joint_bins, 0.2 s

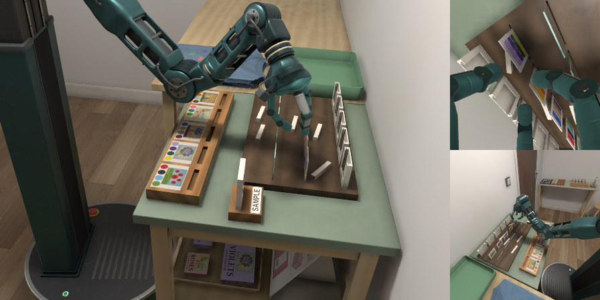R joints 24 43 100 -25 -97 -142, 571 -262 144, 28 -5 -96, -32 94 -14, 44, tips 0 -37 153, 16 9 153, -32 18 153. Torso joints 561. Base. Camera 375 -1119 649, 4 83 -56, 100 -2 3

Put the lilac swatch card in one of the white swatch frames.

129 128 124 129 132 129 77 128 128 128 128 128 128 128 128 128 128 128 128 128
